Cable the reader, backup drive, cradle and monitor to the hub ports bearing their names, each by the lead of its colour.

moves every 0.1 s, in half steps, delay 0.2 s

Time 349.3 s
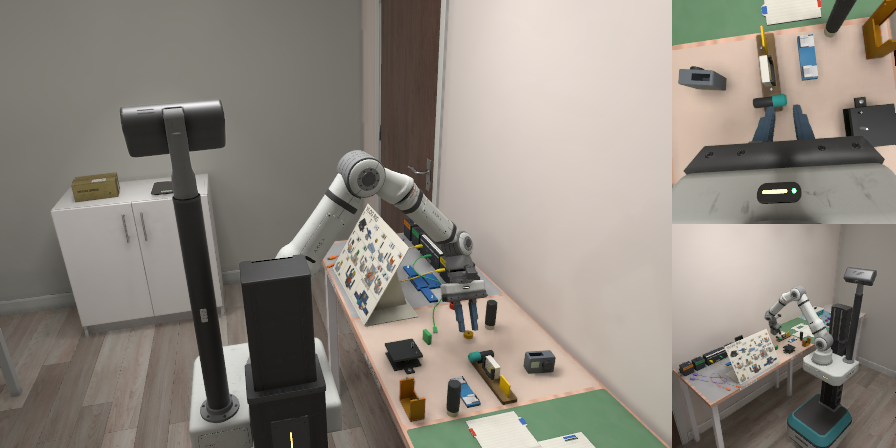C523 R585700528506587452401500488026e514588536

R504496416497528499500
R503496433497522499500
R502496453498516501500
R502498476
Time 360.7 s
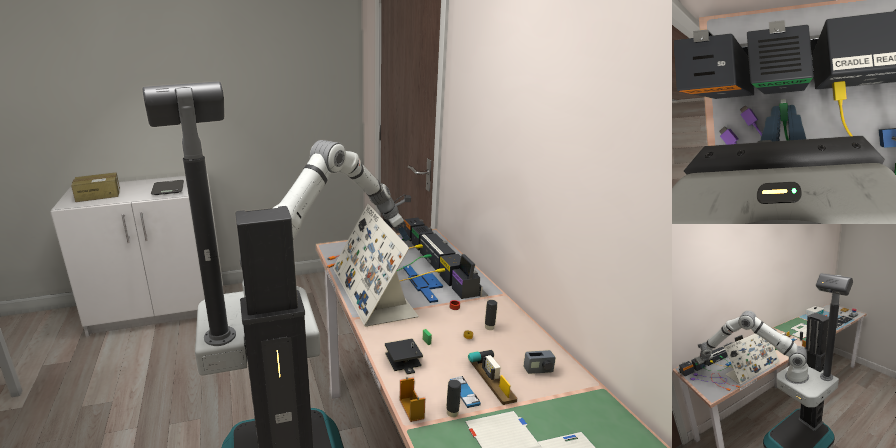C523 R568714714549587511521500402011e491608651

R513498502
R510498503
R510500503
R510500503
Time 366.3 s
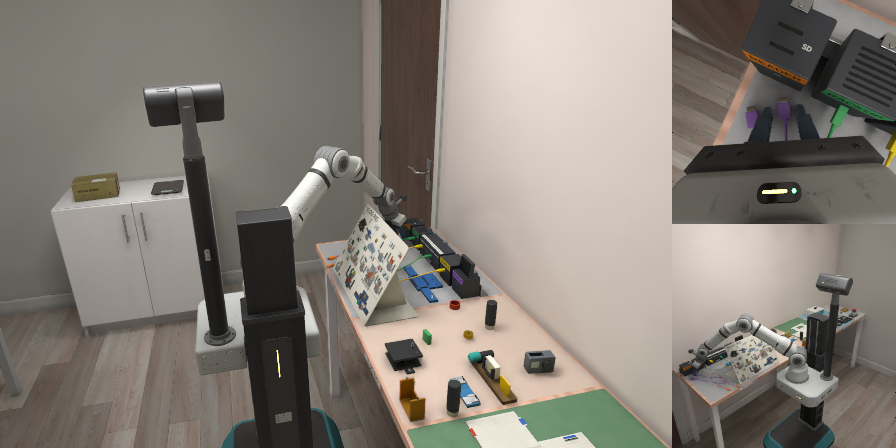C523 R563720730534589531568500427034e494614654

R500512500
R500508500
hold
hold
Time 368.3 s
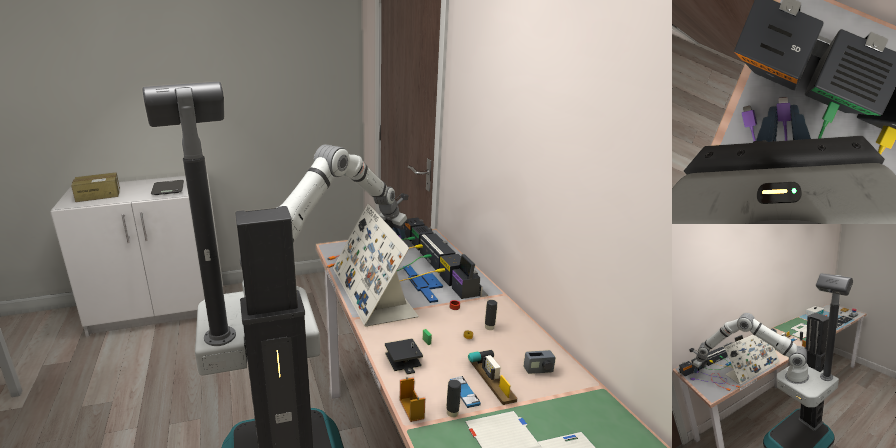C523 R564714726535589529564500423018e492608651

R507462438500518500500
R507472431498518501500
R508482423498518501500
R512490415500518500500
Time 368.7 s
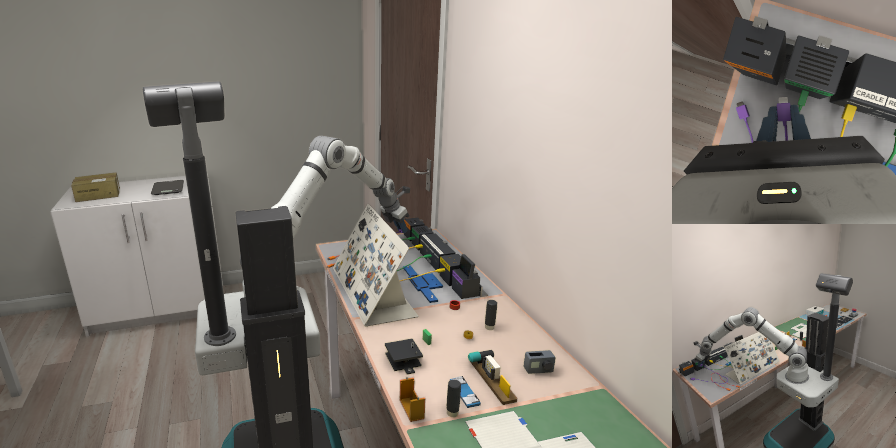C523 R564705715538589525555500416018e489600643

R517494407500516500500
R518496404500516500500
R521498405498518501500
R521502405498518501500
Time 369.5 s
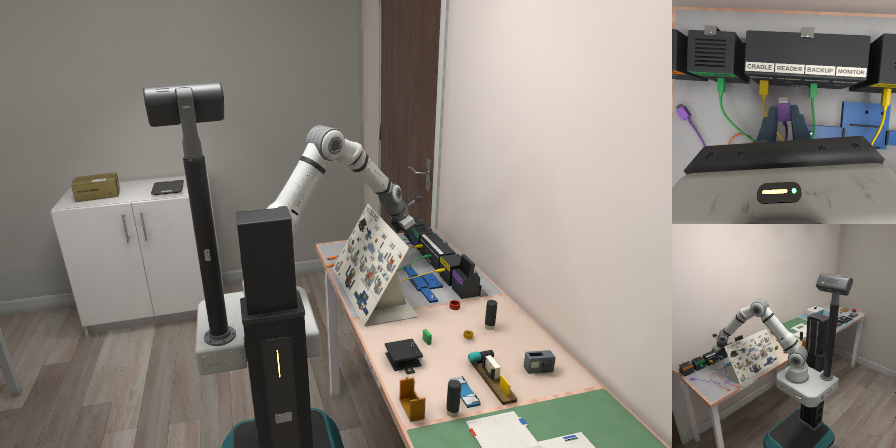C523 R571704681542589516535500406018e490591629

R523520445498512501500
R522524454500508500500
R518526468500506500500
R513526478
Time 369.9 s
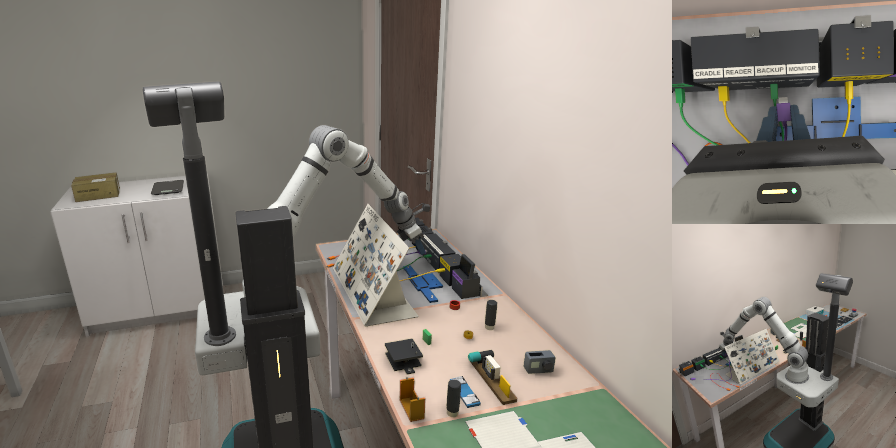C523 R576707666543589511525500403018e494591623

R509524490499502498500
R506522498
R503516501
R503508501
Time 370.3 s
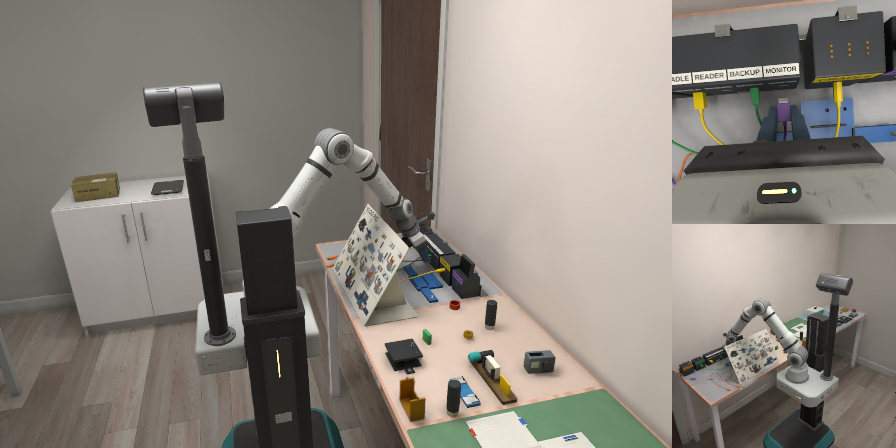C523 R578713662544589510522500403018e497593624

R502504499
hold
hold
hold
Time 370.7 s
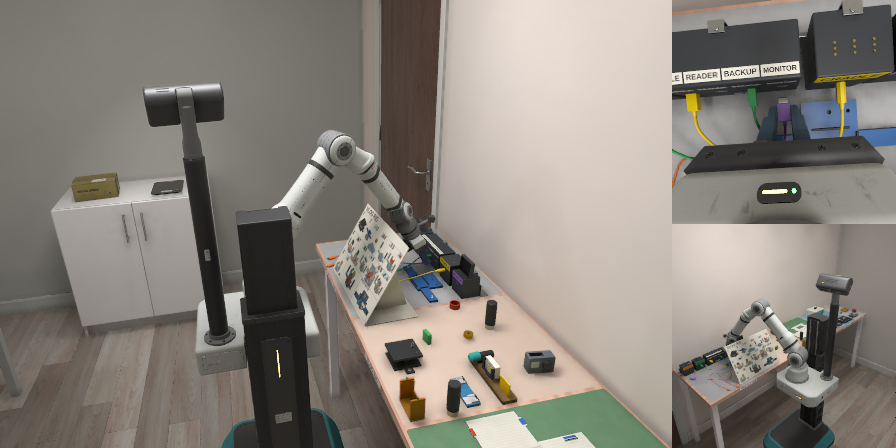C523 R579714662544589510522500403018e498594624

R503498501
R509498501
R513498502
R516498503
R514498503
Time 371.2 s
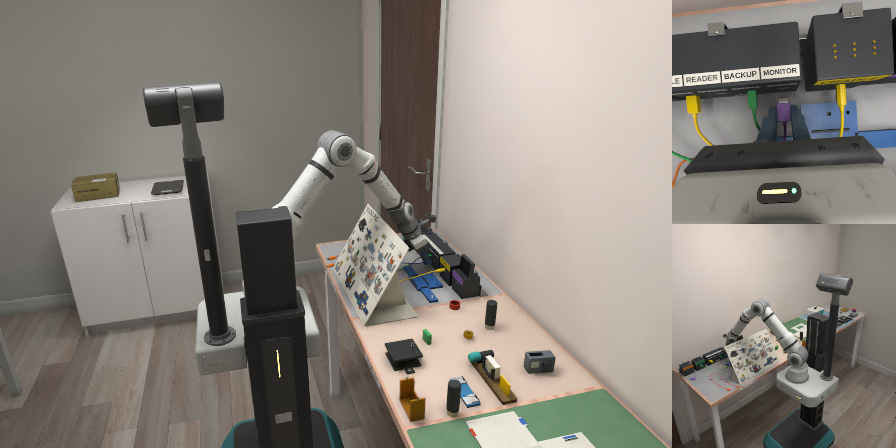C523 R580714662544589510522500403018e499595624

R511498502
R511498502
R512498504
R512500504
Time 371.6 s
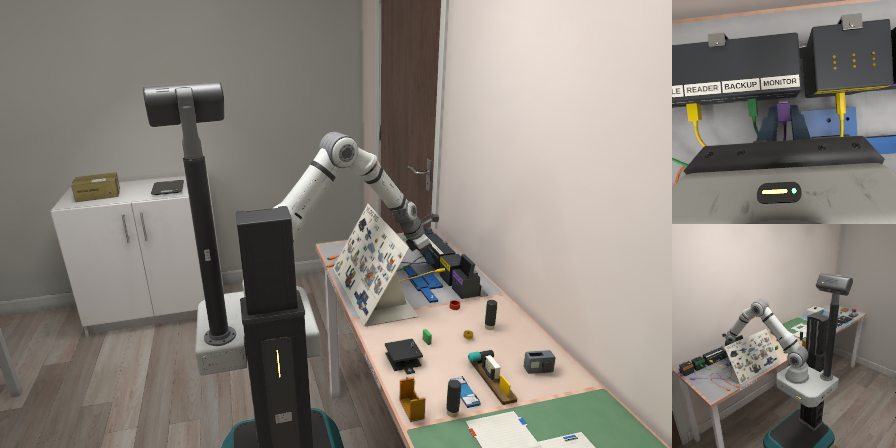C523 R583714662544589510522500403018e500596624

R512500504500500500500
hold
hold
hold
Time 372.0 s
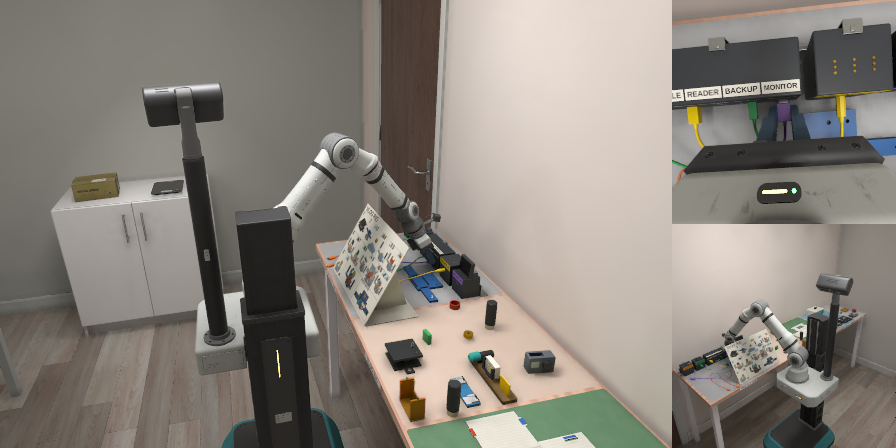C523 R584714663543590509522499402018e500596624

R512500504
R517500505501500496500
R524500506502500495500
R530500506504500492500
R537502508504500492500
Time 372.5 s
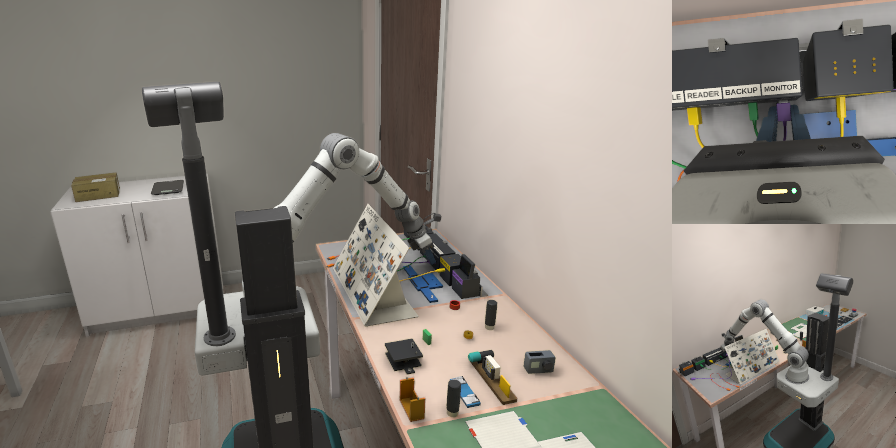C523 R584714663543590509522499402018e501597625

R534502507503500490500
R531500508502500493500
R525500506
R514500503501500497500
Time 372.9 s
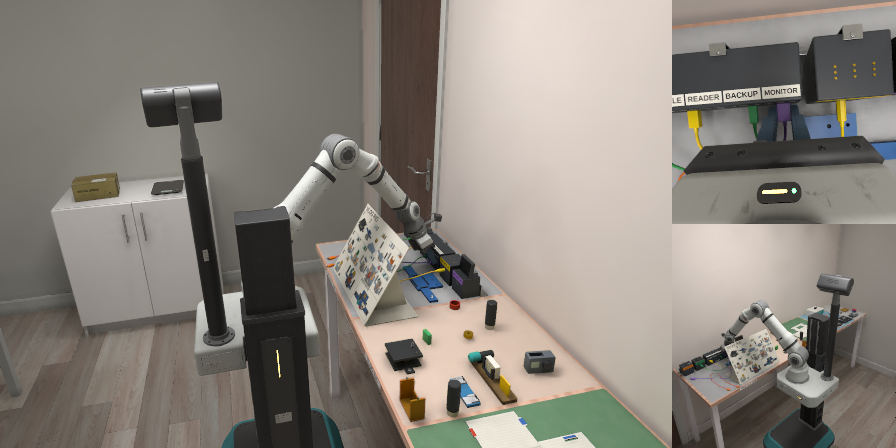C523 R585714663545589510522499402018e501597625

R504500501502500499500
R500500500500500500500
R497500499
hold
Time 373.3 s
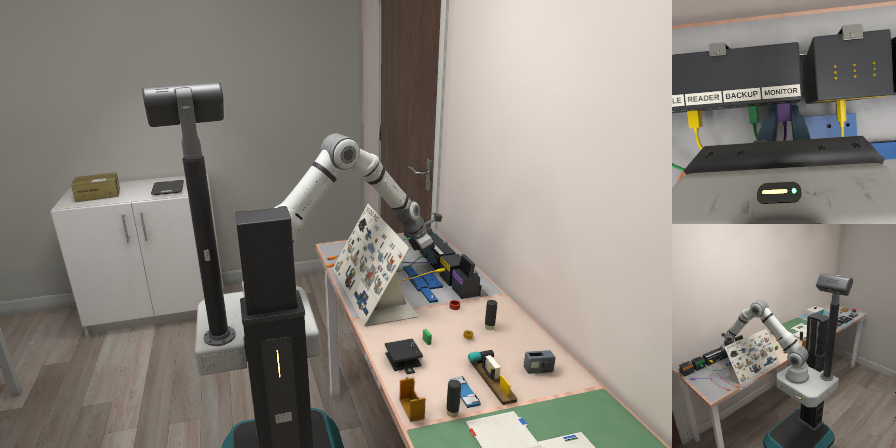C523 R585714663544589510522500403018e501597624

hold
R496500499501500502512
hold
hold
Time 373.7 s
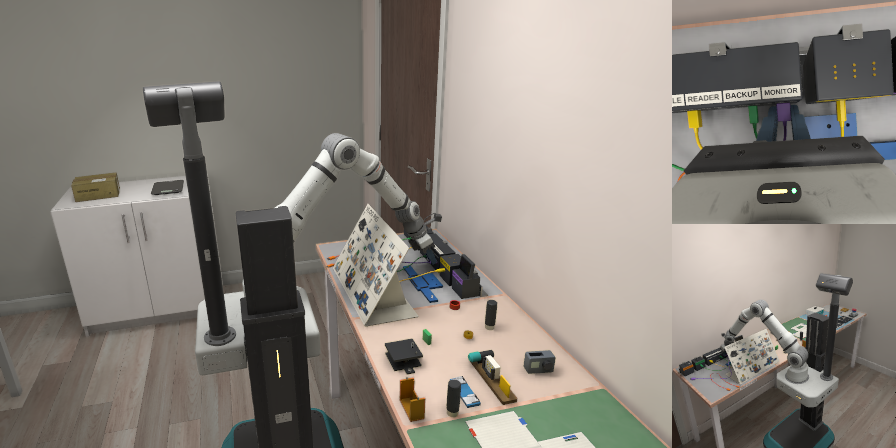C523 R585714663544589510522500403018e501597624

hold
R500498500
R497494499
R493490498
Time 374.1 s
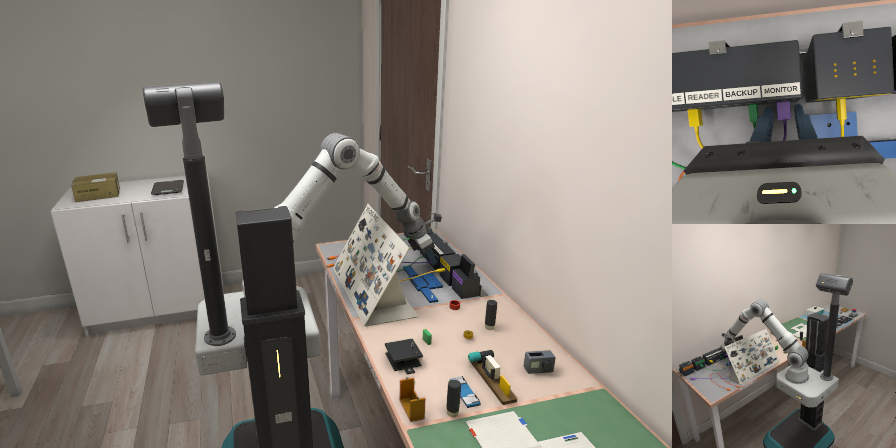C523 R584714663544589510522500402030e501597624

R484482504500496500500
R479476512500492500500
R472476529500486500500
R468482546498482501503
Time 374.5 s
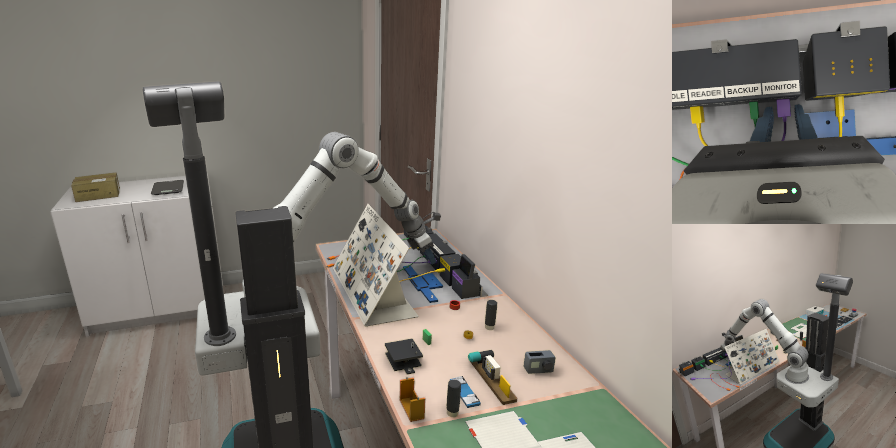C523 R583712663544589510523500403030e499595624

R465484562498478501500
R464488571501474502500
R463492581501470502500
R462498590501468502500
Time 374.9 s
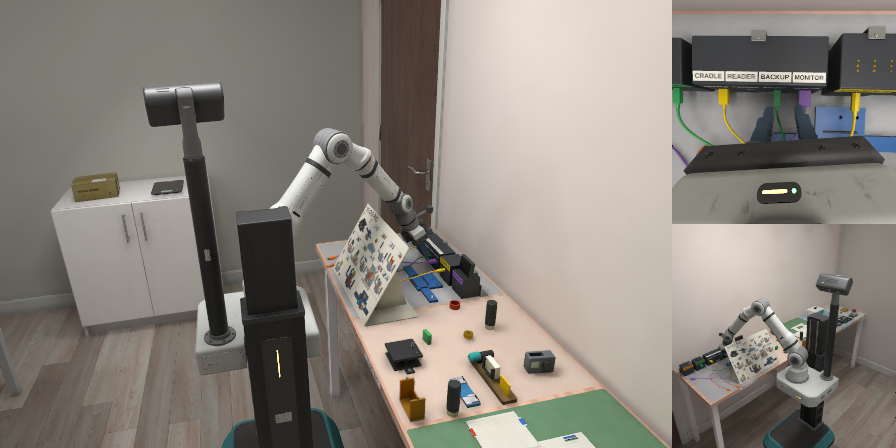C523 R576707673542590515536499407033e494592627

R461500599499468503500
R461500599501468502500
R461498599500468500500
R461500597500468500500
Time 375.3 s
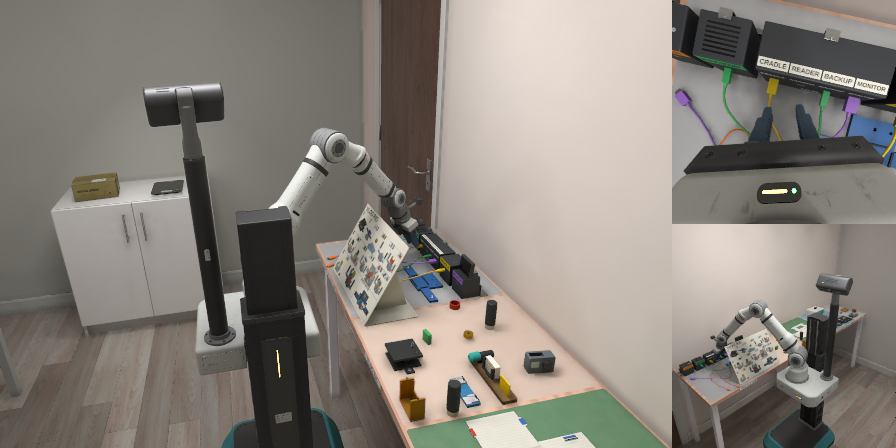C523 R569707692536590524556499417033e492595634

R461502599501468502500
R461506597499468503500
R462508595501468502500
R462510590500468500500
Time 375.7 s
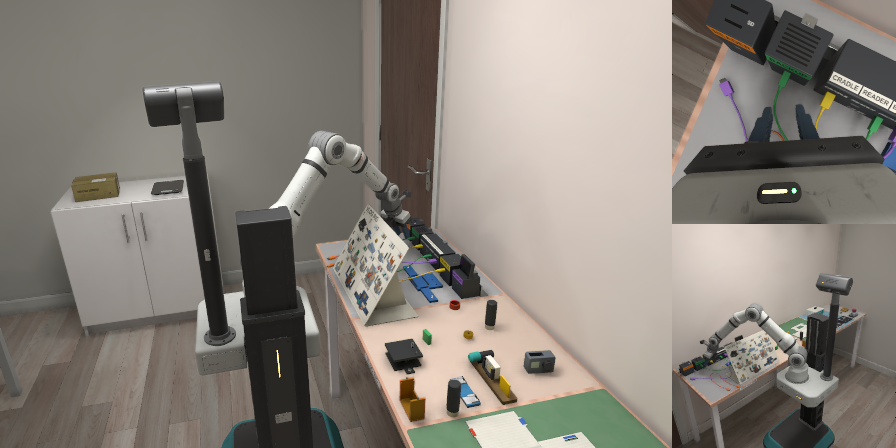C523 R562707709530590530571499430033e491598640

R467514580500472500500
R470516570500476500500
R477516549501482502500
R485512529501488502500
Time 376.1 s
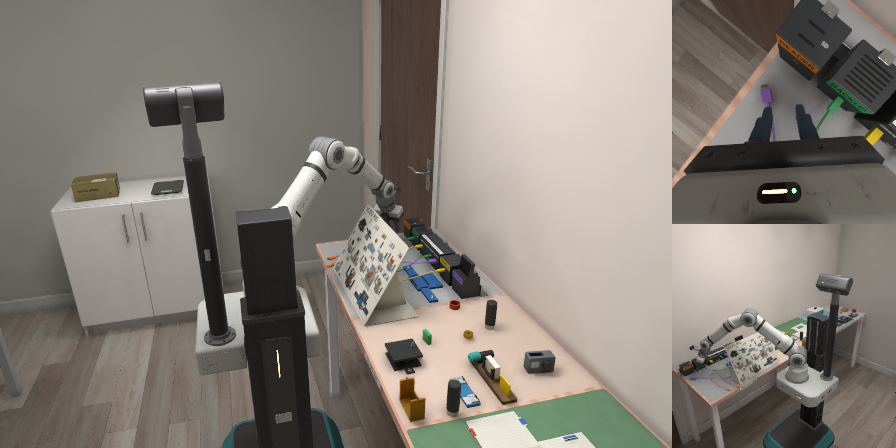C523 R554710729522591535586499448033e490607650

R493506511
R497504503500498500500
R500500500
hold
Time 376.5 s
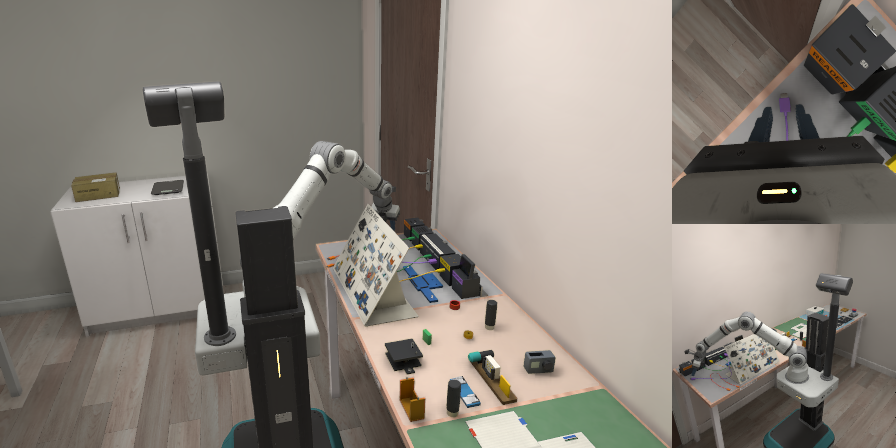C523 R551712735519591537589500455033e490609652

hold
hold
R503506501
R503514503
R504526505
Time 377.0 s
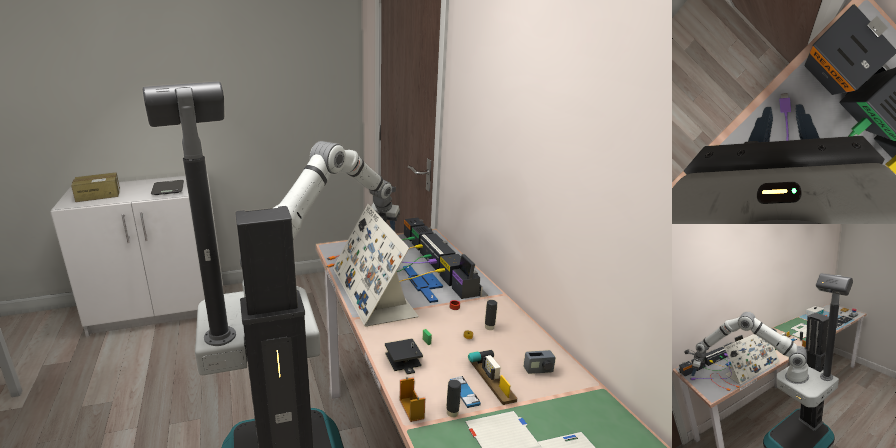C523 R551712735519591537589500455033e490609653

R505534507
R505538507
R505536507
R503528503
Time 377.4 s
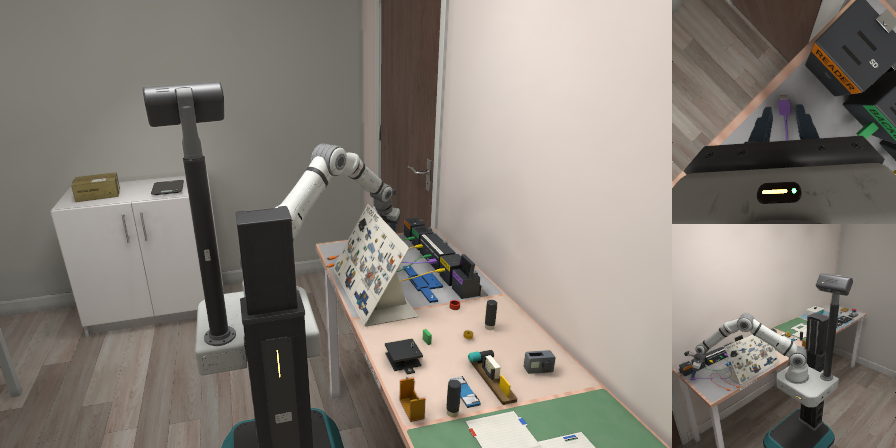C523 R552717736519591537589500455033e492612654

R501522502
R500514500
R500508500
R500506500500500500467
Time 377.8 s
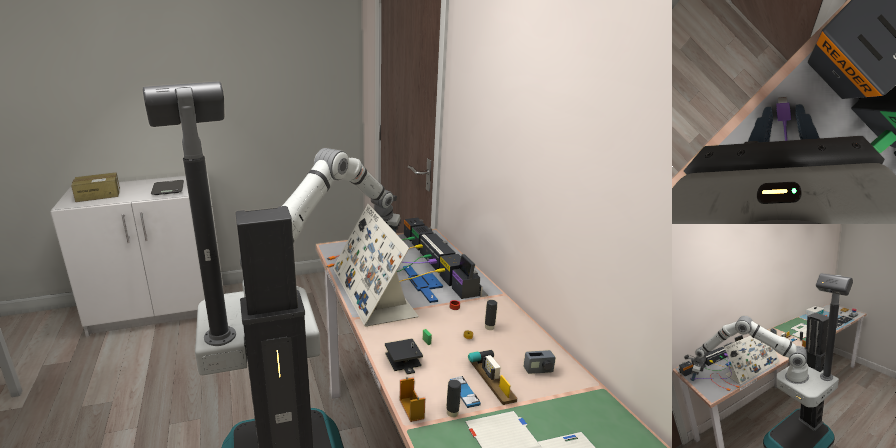C523 R553723737519591537589500455033e493616656

hold
hold
hold
hold
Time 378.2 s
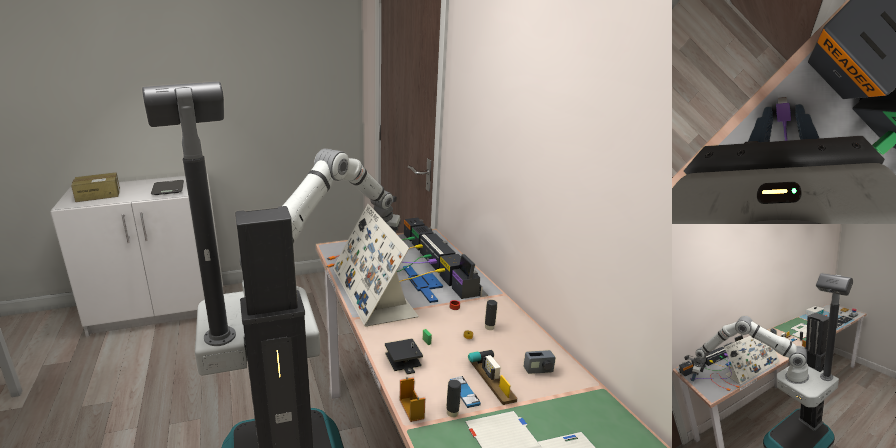C523 R553723737519591537589500455024e493616656

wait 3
R500500500
R501494497
R503476486500504500500
R508458476500506500500
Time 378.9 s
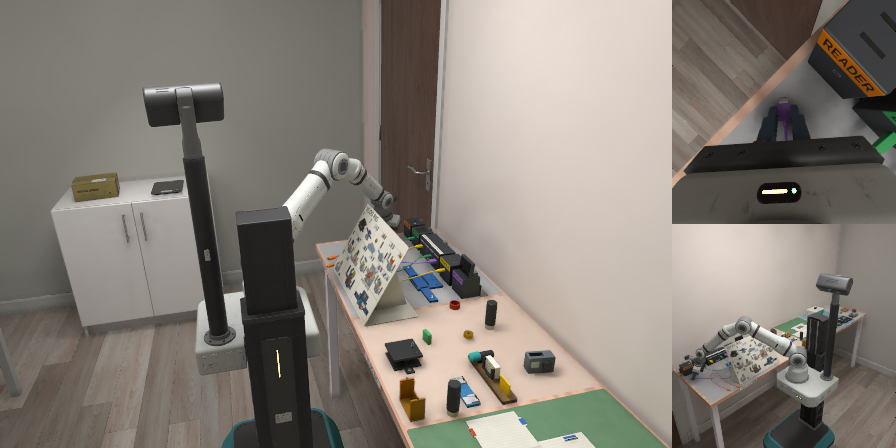C523 R553723737519591537589500455018e493616656

R514444467500510500500
R518442462500514500500
R522442456500516500500
R521446448500516500500
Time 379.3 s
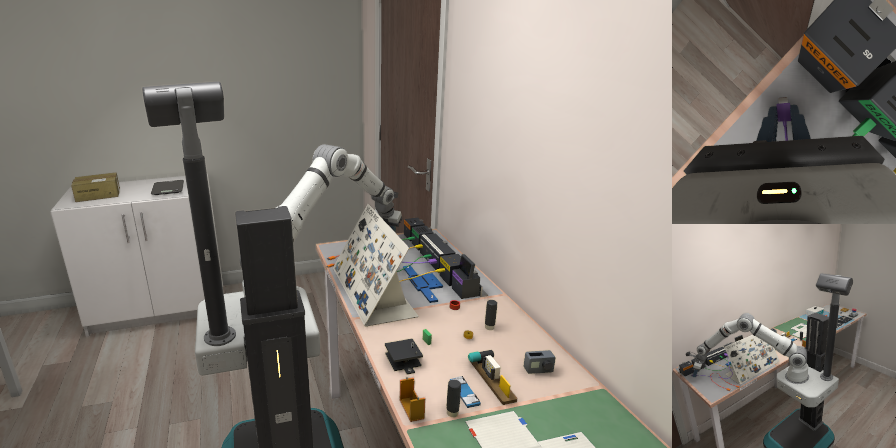C523 R555715732521591536587500450018e492609651

R525454440498518501500
R527460435498518501500
R529468428500518500500
R529476421500518500500
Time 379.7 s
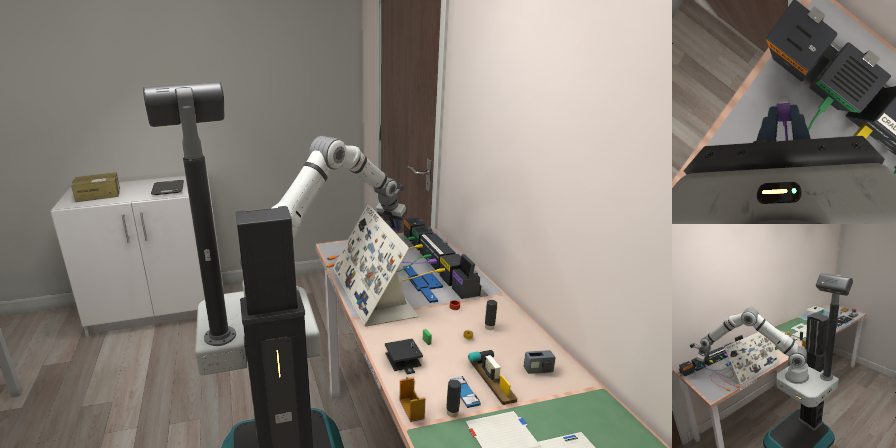C523 R559705721525591533580500440018e490601643

R529482415500518500500
R527486411498520501500
R528488407498520501500
R527490405500518500500
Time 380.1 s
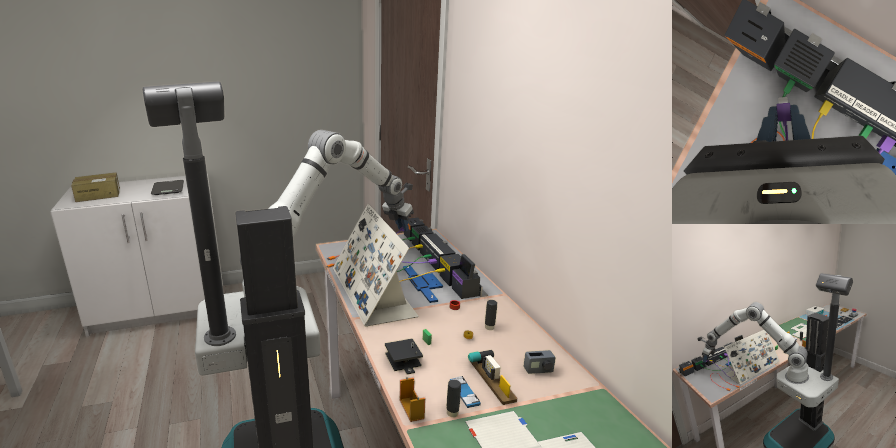C523 R564700707528591531573500432018e490596636

R527490405499518498500
R527494405500518500500
R526496408498518501500
R525500406498518501500
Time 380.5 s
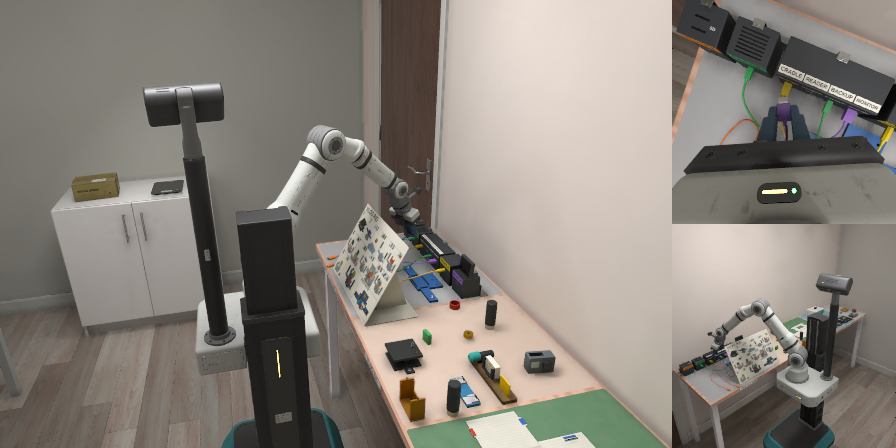C523 R570698685533591526562500422018e490589625

R525504404498518501500
R525506404500520500500
R525508404499520498500
R523510405499518498500
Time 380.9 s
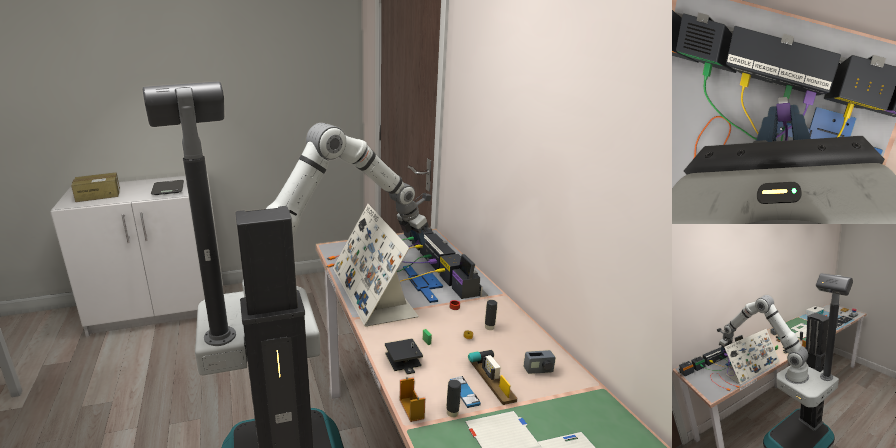C523 R575698668535591522553500415018e491587619

R524512406500518500500
R524514406500518500500
R524516406498518501500
R522518409498518501500
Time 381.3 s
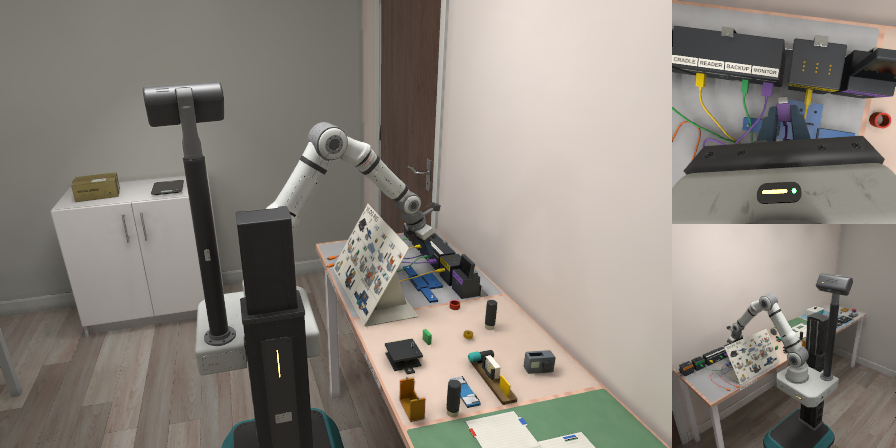C523 R579700649538591517542500409018e492586612

R523520417498516501500
R521524429500514500500
R519526442500512500500
R515528454500510500500
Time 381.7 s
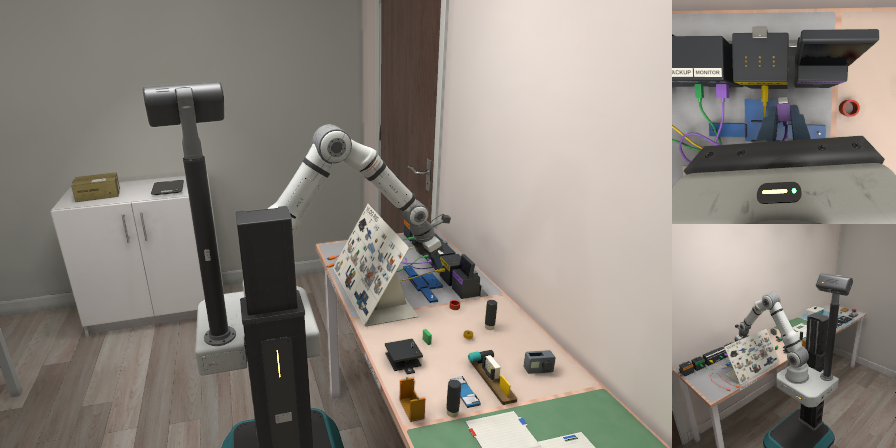C523 R584704631539591512530500405018e495586605

R514528467499508498500
R511528479
R507526491498502501500
R506522498
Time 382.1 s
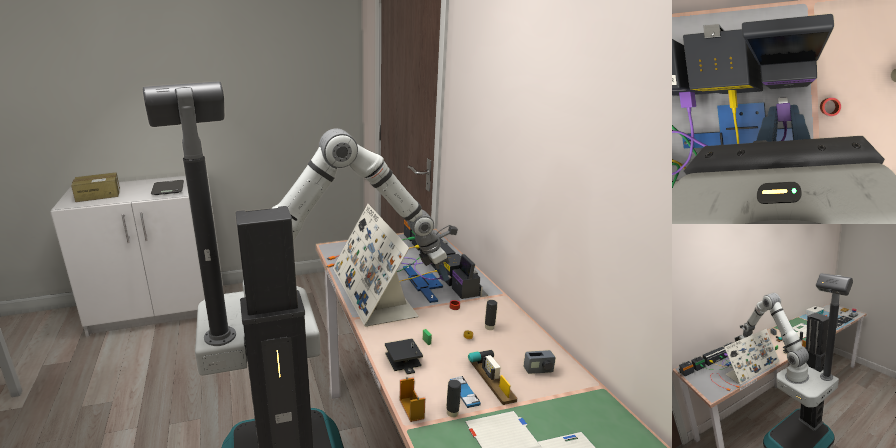C523 R587709621540591510523500403018e500589602

R503516501
R503510501
hold
hold
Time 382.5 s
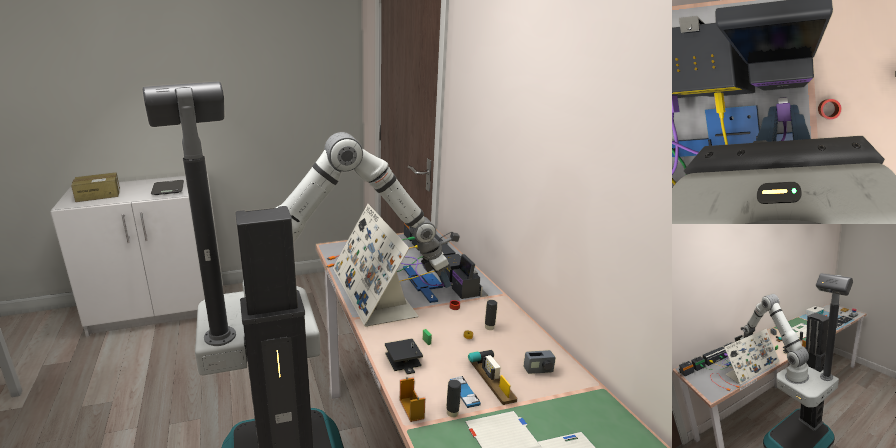C523 R588714619540591508522499402018e504592603

hold
R504500501
R509498501
R513498502
R515498501
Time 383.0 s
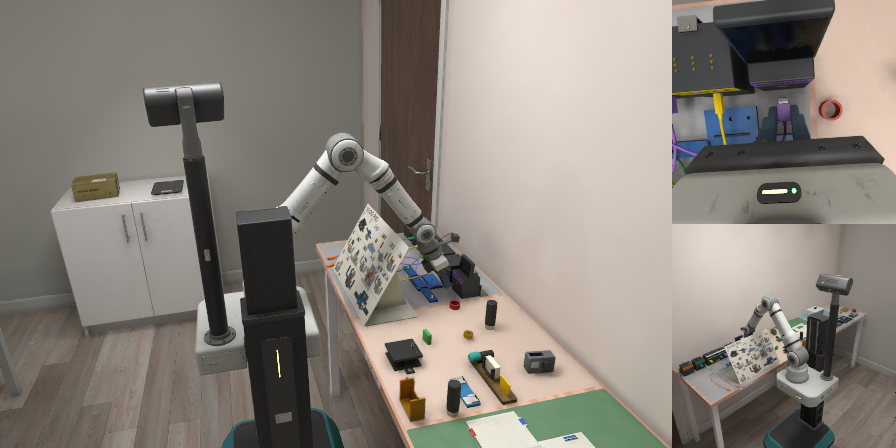C523 R589714620540591508522499402018e504592603

R513500502
R511500502
R510500503
R511498502
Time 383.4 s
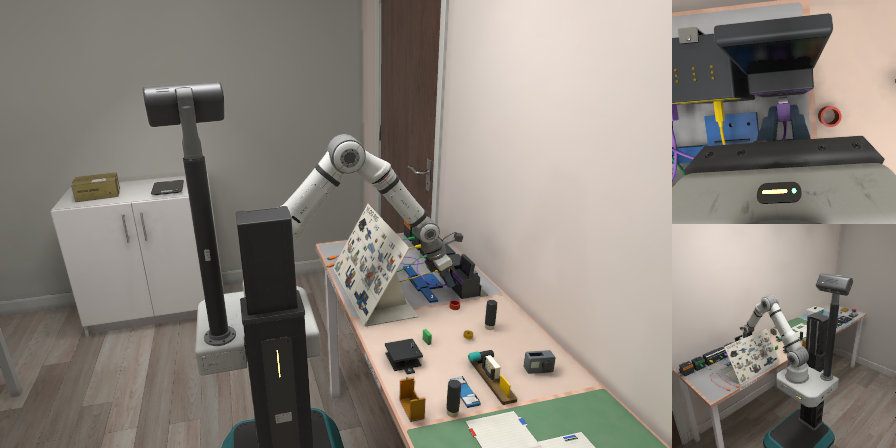C523 R592714620540591508522499402018e505593603

R511500502
R514500503
hold
hold
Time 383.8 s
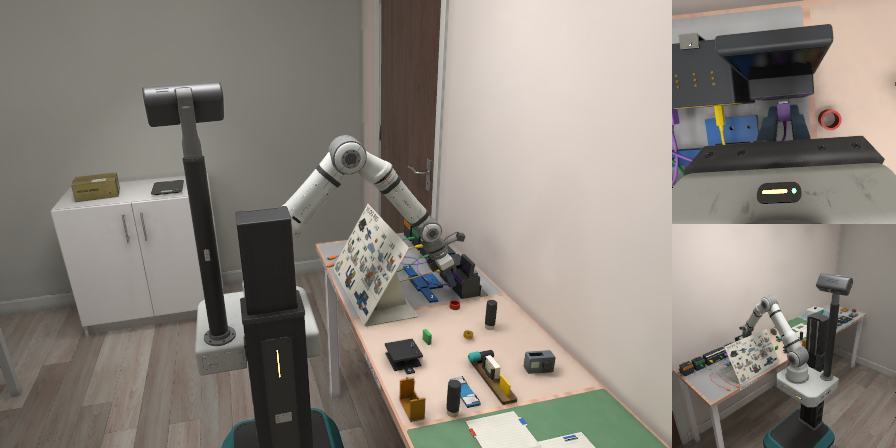C523 R593714620539592508522499402018e506594603

hold
R516500503
R520500503502500495500
R528502507502500493500
R535502509503500490500
